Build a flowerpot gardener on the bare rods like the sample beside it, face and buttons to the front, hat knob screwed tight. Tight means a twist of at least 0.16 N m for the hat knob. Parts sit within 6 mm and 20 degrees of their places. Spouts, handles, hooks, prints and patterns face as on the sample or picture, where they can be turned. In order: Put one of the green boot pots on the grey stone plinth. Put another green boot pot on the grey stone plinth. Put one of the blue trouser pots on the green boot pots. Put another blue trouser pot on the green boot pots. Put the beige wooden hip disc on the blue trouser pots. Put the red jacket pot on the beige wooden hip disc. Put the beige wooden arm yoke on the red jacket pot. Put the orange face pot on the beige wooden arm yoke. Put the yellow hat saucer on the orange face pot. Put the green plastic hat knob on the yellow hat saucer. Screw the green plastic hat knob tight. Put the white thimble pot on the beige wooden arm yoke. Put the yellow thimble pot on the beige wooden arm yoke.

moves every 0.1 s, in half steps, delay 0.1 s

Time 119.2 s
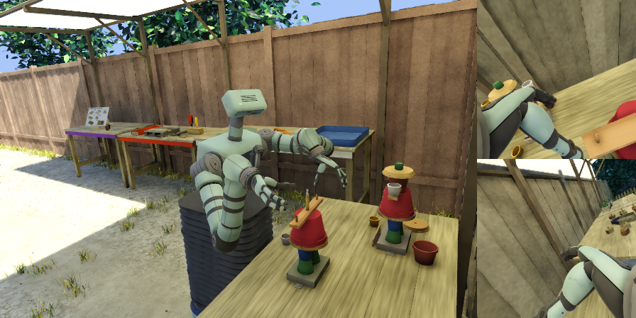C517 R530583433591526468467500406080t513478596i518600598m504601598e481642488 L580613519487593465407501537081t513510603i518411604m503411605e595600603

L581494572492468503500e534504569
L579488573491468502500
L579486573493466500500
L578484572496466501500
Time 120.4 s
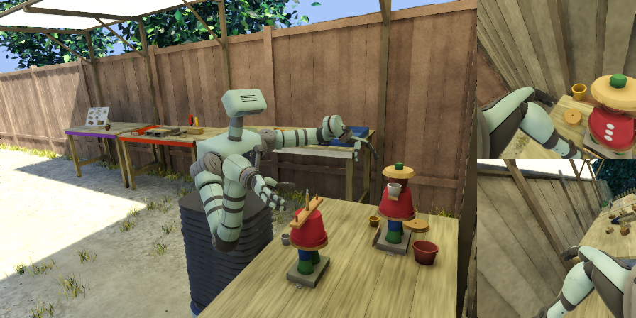C517 R530583433591526468467500406080t513478596i518600598m504601598e481642488 L633605565519586452407500463081t513510603i518411604m503411605e607595646

L576482568495466496500
L574484570495466496500
L574484570495466496500
L576482568496466495500
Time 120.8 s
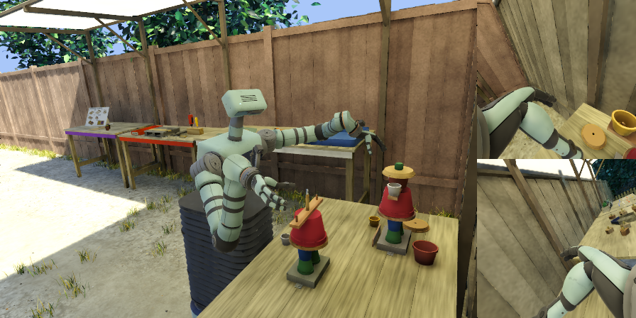C517 R530583433591526468466500406080t513478596i518600598m504601598e481642488 L652602582534583456421500438081t513510603i518411604m503411605e606592656

L576482568496466495500
L574482567495466494500
L574484567495466494500
L573484565497466492500
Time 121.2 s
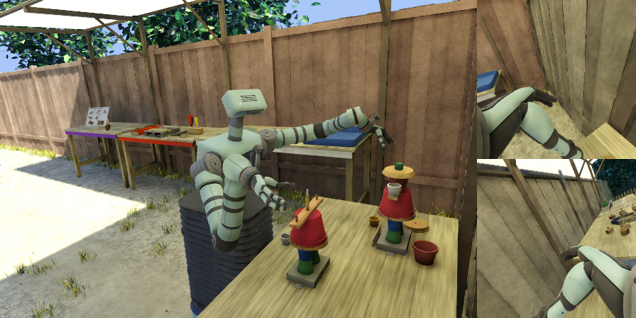C517 R530583433591526468466500406080t513478596i518600598m504601598e481642488 L667599596546581463437500422081t513510603i518411604m503411605e606591658

L568482562498468494500
L559484553498472494500
L547488543498478494500
L531490529499484496500
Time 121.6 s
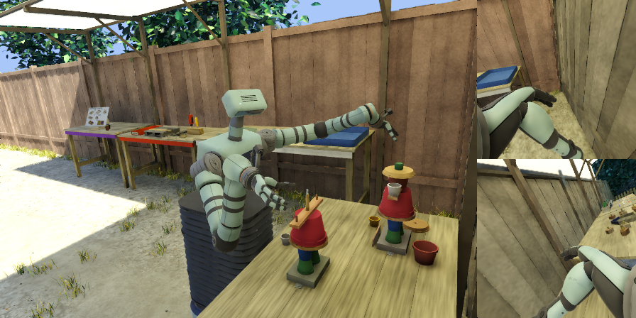C517 R530583433591526468466500406080t513478596i518600598m504601598e481642488 L683596610557578473458500409081t513510603i518411604m503411605e606590655

L519492519500490497500
L509496508
hold
hold
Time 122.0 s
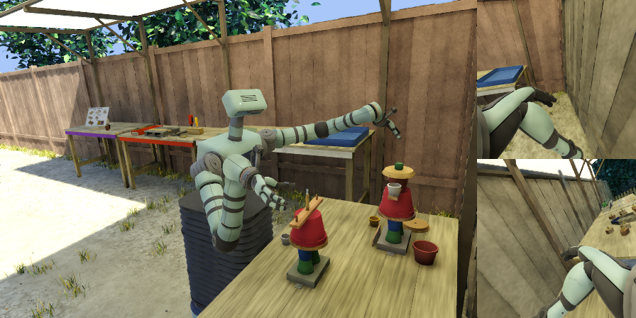C517 R530583433591526468466500406080t513478596i518600598m504601598e481642488 L687595612559577476462500408081t513510603i518411604m503411605e606589654

L496496501
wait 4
B500499498
B502496490
B506491477
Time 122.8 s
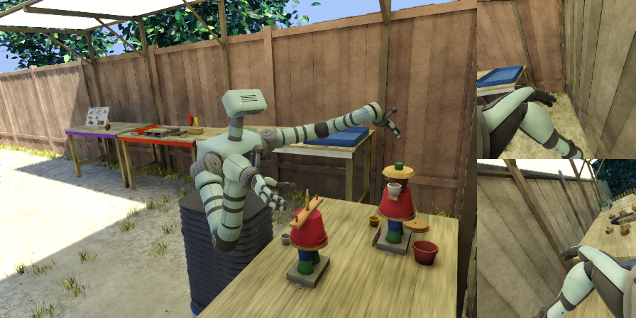C517 R529582433591526467466500406080t513478596i518600598m504601598e479642487 L687595611558577476461500408081t513510603i518411604m503411605e607589652

B509486462
L496496491 B512481450
B514477440
B515474433
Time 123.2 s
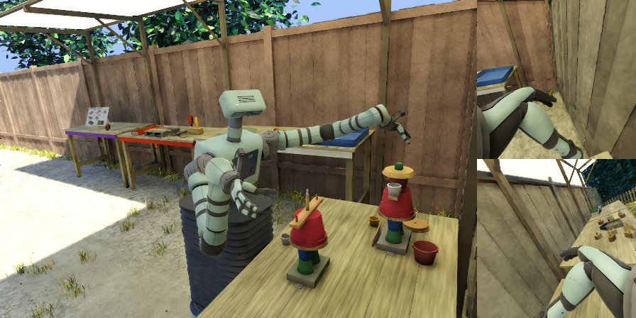C517 R510582422587526458456500410080t513478596i518600598m504601598e467642482 L685596583555577470452500412081t513510603i518411604m503411605e610589632

B516472429
B516472428
B515473430
B514476436
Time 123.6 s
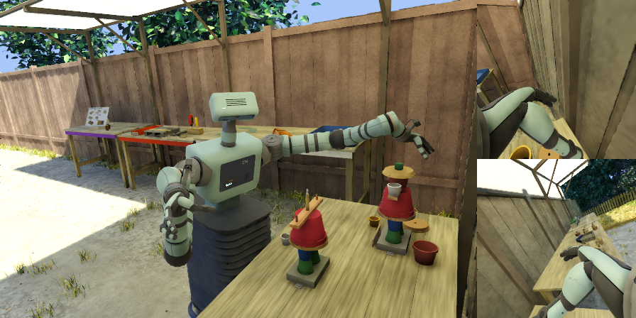C517 R462583404574526438436500423080t513478596i518600598m504601598e431642472 L671595519547577458433500426081t513510603i518411604m503411605e608589580

B513479445
B510484457
B507489470
B504494484
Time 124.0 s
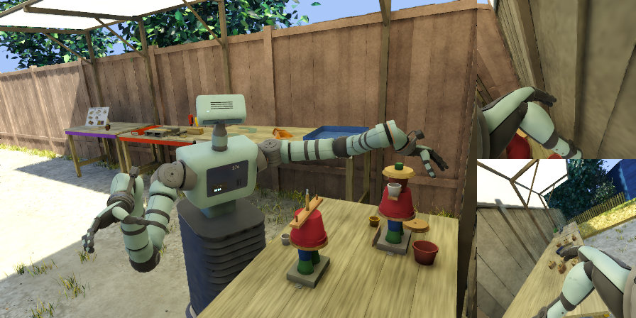C517 R431583399565526429426500433080t513478596i518600598m504601598e415642471 L654595482541577452423501437081t513510603i518411604m503411605e604589558

hold
hold
hold
hold
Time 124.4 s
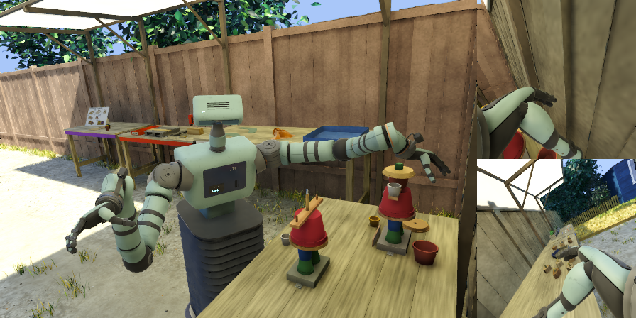C517 R426582399563526427424500435080t513478596i518600598m504601598e411642471 L651595476539577450421500439081t513510603i518411604m503411605e602589552

hold
hold
hold
hold
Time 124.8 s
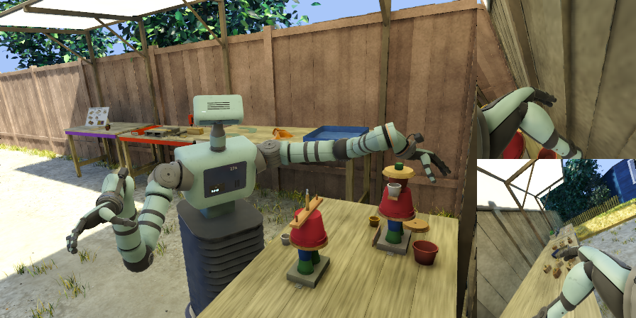C517 R426583399563526427424500435080t513478596i518600598m504601598e411642471 L651595476539577450421500439081t513510603i518411604m503411605e602589552

hold
hold
hold
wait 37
L499506506500498500500
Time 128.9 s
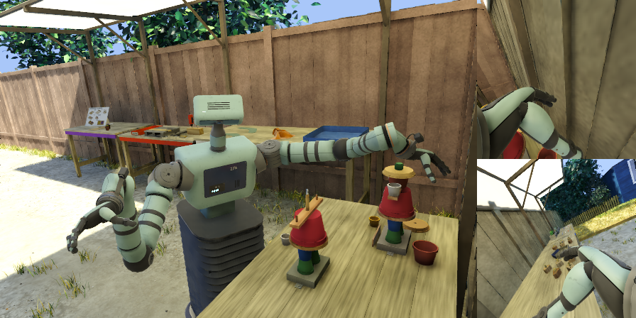C517 R426583399563526427424500435080t513478596i518600598m504601598e411642471 L651595476539577450421500439081t513510603i518411604m503411605e602589552

L499520508499494498500
L500536513499492498500
L498550514496488498500e500550497
L496564518496486498500e489604481
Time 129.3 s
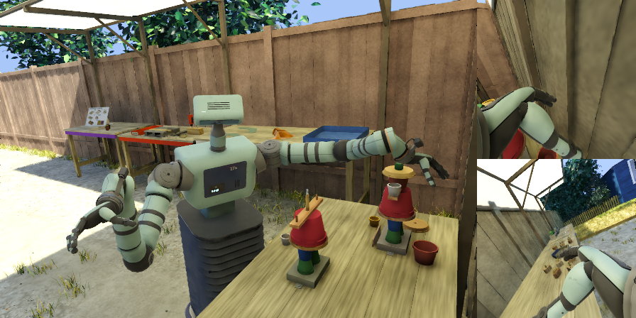C517 R426583399563526427424500435080t513478596i518600598m504601598e411642471 L651601478542576451424501435081t513510603i518411604m503411605e603595553

L499578523498482497500e473634473
L504592529496478495500e462630476
L503596530496476495500e458614484
L500598530496474495500e454596489
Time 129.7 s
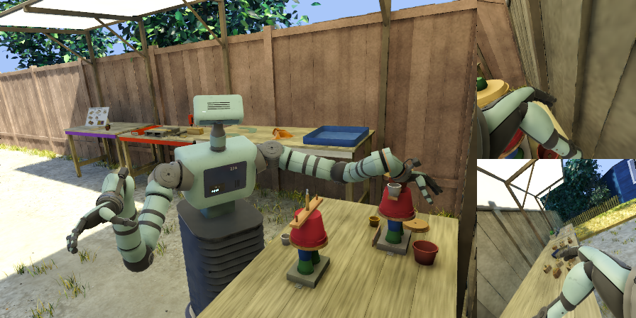C517 R426583399563526427424500435080t513478596i518600598m504601598e411642471 L652617482549574454432500427081t513510603i518411604m503411605e598617550

L499598528496476495500e451584491
L499596528498476494500e450574492
L500596530497476492500e448566491
L501592529497476492500e448558491
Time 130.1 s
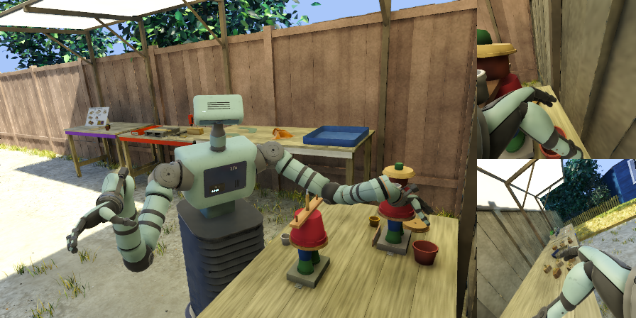C517 R426582399563526427424500435080t513478596i518600598m504601598e411642471 L652639489559571462446500416081t513510603i518411604m503411605e588636549

L503586528497478492500e450546490
L505572526497482492500e454536489
L505556526497486492500e462526489
L504538522498488494500e473516490
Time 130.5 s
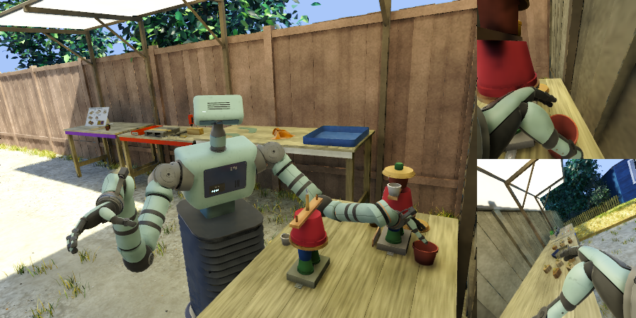C517 R426583399563526427424500435080t513478596i518600598m504601598e411642471 L654658495568567471460500408081t513510603i518411604m503411605e578648548

L502524516499492496500e484508492
L502512509e491502494
Le498498497
hold
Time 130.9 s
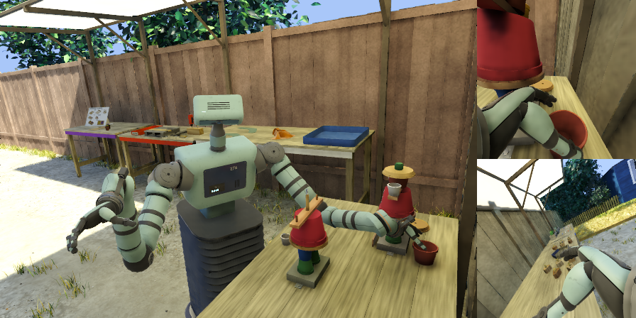C517 R426583399563526427424500435080t513478596i518600598m504601598e411642471 L655665498572565474466500406081t513510603i518411604m503411605e573651547

hold
hold
L498496501
L497494500
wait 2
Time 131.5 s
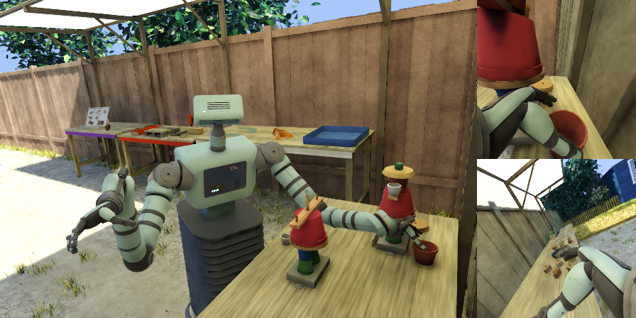C517 R426583399563526427424500435080t513478596i518600598m504601598e411642471 L654664498572565474466500406081t513510603i518411604m503411605e573651547

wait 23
Li500499500
Lt500504499i500495498m500498499
Lt500511496i500488494m500491496
Lt500515492i500483489m500486492
Lt499516488i500484488m500486490
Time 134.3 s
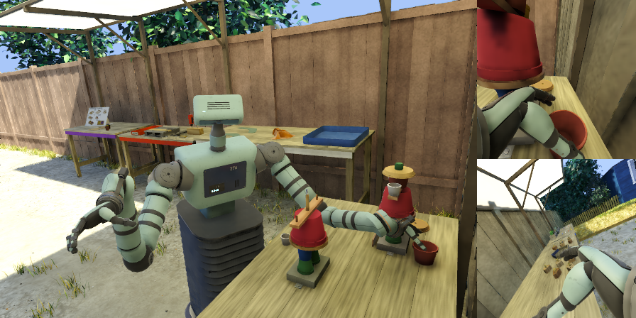C517 R426583399563526427424500435080t513478596i518600598m504601598e411642471 L654664498572565474466500406081t513517601i518404601m503406603e573650547

Lt499511490i500487490m500486490
Li500492492m500491493
Lt500502497i500497497
Li500500499
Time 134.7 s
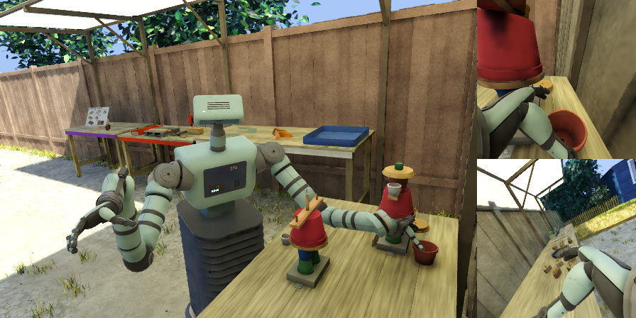C517 R426583399563526427424500435080t513478596i518600598m504601598e411642471 L654664498572565474466500406081t512531589i518389590m503390591e573650547

L501498502t501498502i500508505m501505503
L503506500t500492507i500513509m501510508
L504518499t500489509i500513509m500512509
L508532497t500490507i500510507m500512508e493496488
L509538498499500498500i500504503m500506504e489496481
